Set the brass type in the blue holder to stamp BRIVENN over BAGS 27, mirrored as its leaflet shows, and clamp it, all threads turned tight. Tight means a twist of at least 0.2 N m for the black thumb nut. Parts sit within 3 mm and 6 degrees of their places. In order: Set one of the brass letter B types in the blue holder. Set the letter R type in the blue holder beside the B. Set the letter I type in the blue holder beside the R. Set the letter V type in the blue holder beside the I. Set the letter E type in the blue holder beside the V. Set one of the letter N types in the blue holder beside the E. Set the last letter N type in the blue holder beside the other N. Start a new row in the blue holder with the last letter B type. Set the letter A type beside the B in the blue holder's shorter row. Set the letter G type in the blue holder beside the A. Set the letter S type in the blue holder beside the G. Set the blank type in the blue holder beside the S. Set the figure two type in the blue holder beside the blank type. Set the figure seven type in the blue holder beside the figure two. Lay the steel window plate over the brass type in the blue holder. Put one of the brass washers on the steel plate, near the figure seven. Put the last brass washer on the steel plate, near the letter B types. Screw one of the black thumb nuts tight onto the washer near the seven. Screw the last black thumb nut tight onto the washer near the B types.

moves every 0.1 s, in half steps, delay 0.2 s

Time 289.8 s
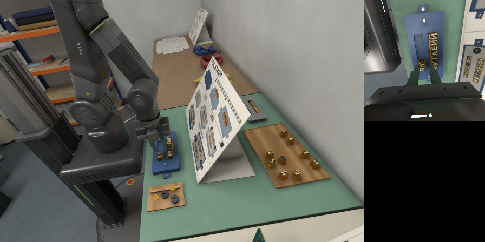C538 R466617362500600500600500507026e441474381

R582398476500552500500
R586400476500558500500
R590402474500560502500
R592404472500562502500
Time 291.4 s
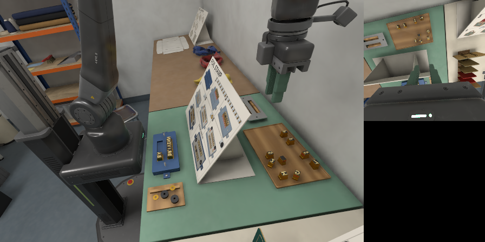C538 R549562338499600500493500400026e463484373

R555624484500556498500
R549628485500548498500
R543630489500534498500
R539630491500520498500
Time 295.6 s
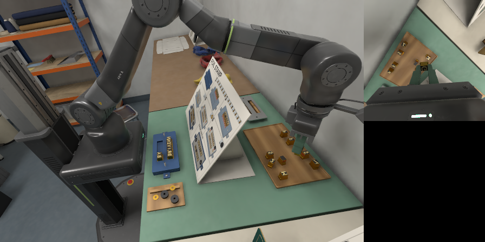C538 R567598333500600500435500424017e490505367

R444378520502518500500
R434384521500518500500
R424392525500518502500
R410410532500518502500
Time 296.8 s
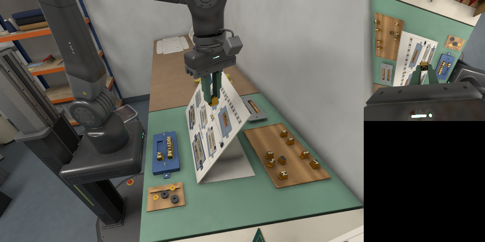C538 R508569353500600500409500459017e429471382

R414598530500518500500
R416598528500518500500
R416598528500518500500
R416598528500518500500
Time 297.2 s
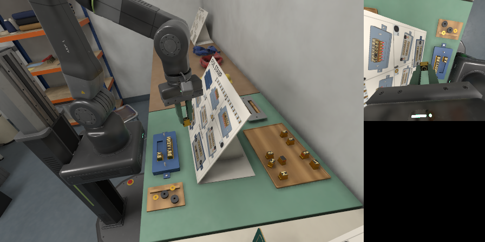C538 R491587358500600500404500470017e424470383

R416596528500518500500
R420588526500516500500
R426576525500514500500
R445554518500510500500
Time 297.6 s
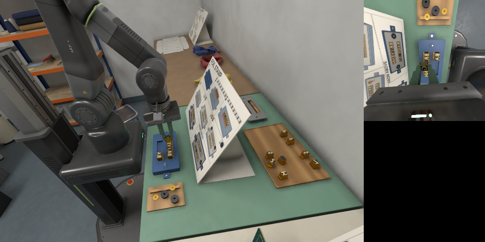C538 R473609364500600500401500484017e428471384

R465532512500506500500
R484514505
hold
hold
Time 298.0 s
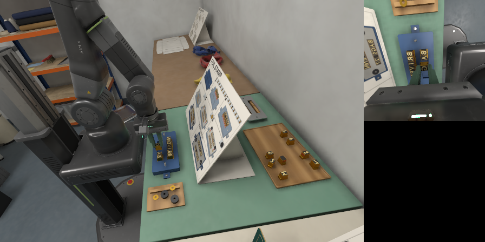C538 R462620368500600499400500490017e438473385

hold
hold
hold
R502502500
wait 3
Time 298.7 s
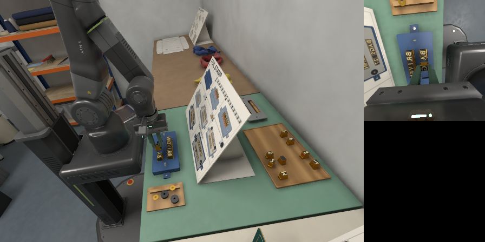C538 R462620368500600500400500490017e439473385

R498508500
R498518500
R500520500500502500500
R500518500
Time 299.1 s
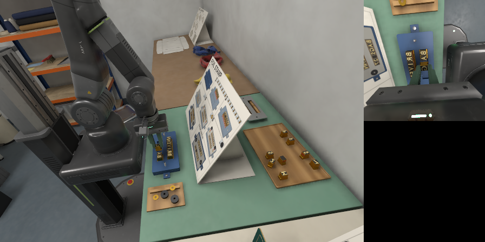C538 R462621368500600500400500490017e443475385

R498516500
R500514500
R502512498
R500512496
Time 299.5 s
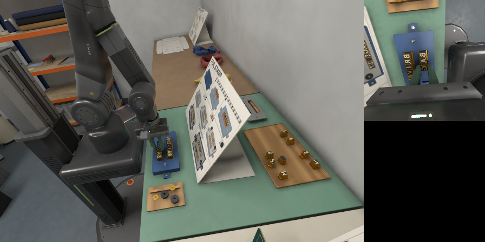C538 R462625368500600500400500491017e449477384

R500508496
hold
hold
R500500498500500500510
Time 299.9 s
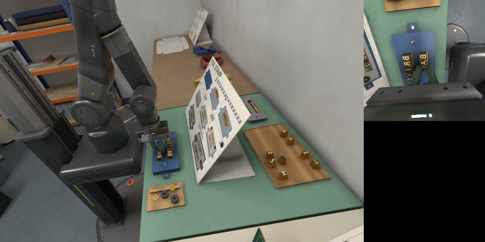C538 R462628368500600500400500491017e454478384

R500500498500500500507
hold
hold
hold
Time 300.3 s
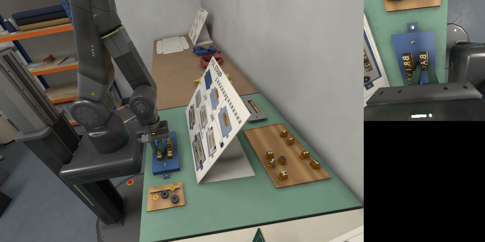C538 R462628368500600500400500491017e454478384

R500490500
R500472500500500500534
R512444499
R530416494
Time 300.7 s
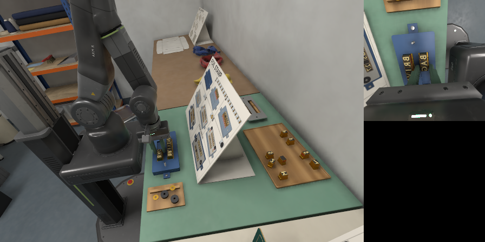C538 R463627367500600500400500491024e452478384

R551398492
R569392491500498500500
R581392490
R587394488
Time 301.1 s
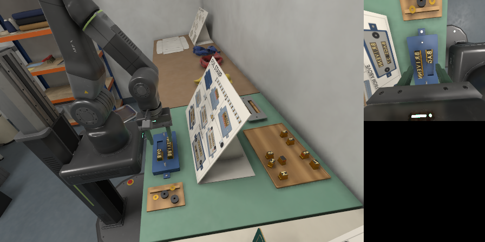C538 R469610366500600500400500491058e428471384

R589396486
R591398486500498500500
R593400486
R597404487500498500500
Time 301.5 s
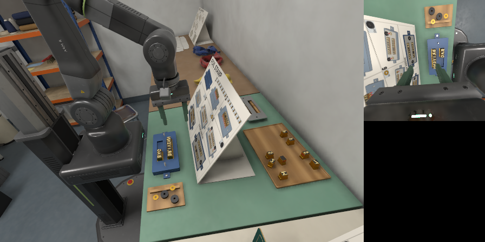C538 R487587363500600500400500490058e418470384

R603412485
R611420484500498500500
R620434482500498500500
R626452481500498500500
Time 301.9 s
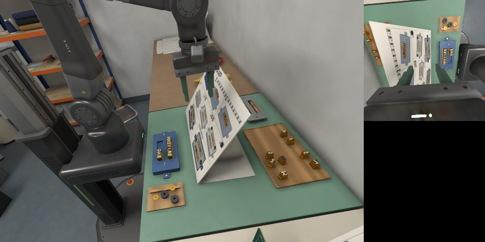C538 R508565360500600500401500489058e426471383

R630484481
R632516481500498500500
R626550483
R611578484500498498500
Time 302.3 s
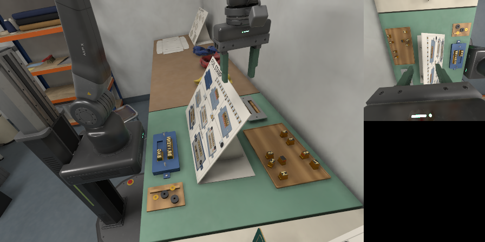C538 R535555356500600500401500487058e448476381

R591600486
R575616489500498498500
R563626492
R555630494498498498500
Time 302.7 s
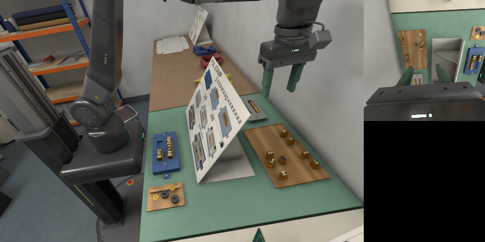C538 R559570352499600500401499486058e473489378

R553630494
R555628494500498498500
R555624492
R553614492
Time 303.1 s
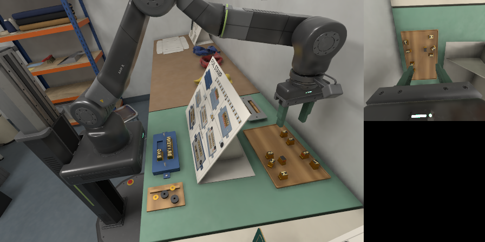C538 R572596351499600500401499485058e489504376

R542590495
R528560496500498498500
R514532499
hold
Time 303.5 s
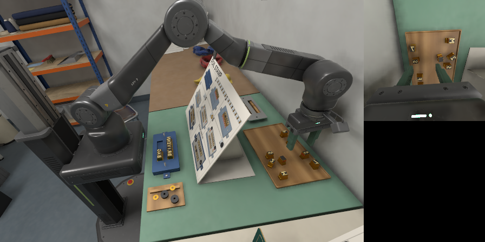C538 R583620349499600500401499484058e503522374

R500502502
hold
hold
hold
